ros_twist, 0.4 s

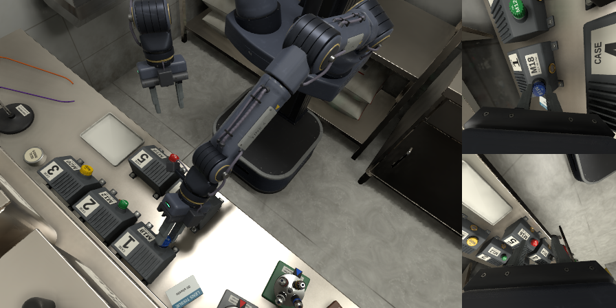R 563 -60 165, 19 31 -93, -86 51 0, 50. L 799 158 78, 70 0 -71, -67 32 -67, 26. Camera 893 351 840, -42 -26 -87, -64 77 8

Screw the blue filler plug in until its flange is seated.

right_twist: {linear: {x: 0.000, y: -0.001, z: 0.000}, angular: {x: 0.00, y: 0.00, z: 0.00}}
right_gripper: {position: 0.050}
left_twist: {linear: {x: 0.001, y: 0.000, z: 0.001}, angular: {x: 0.88, y: 0.00, z: -0.89}}
left_gripper: {position: 0.000}
